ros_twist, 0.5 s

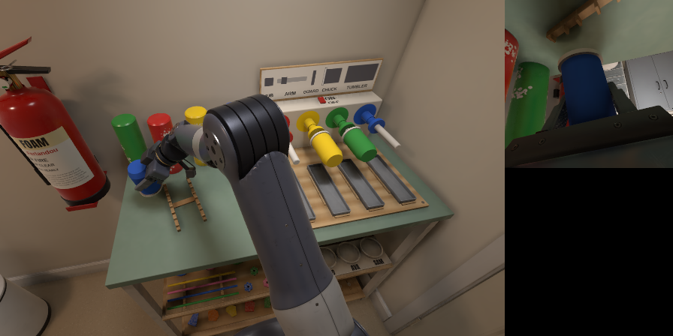R 588 355 105, 17 71 -68, -98 9 -15, 63. Base. Head -12 44. Camera 22 138 637, 70 -15 -70, -21 -98 0

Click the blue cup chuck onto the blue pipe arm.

twist: {linear: {x: -0.122, y: -0.242, z: 0.064}, angular: {x: -0.38, y: -0.51, z: 0.29}}
gripper: {position: 0.054}
cmd_vel: {linear: {x: 0.000, y: 0.000}, angular: {z: 0.000}}
head: {pan: 0.00, tilt: 0.00}
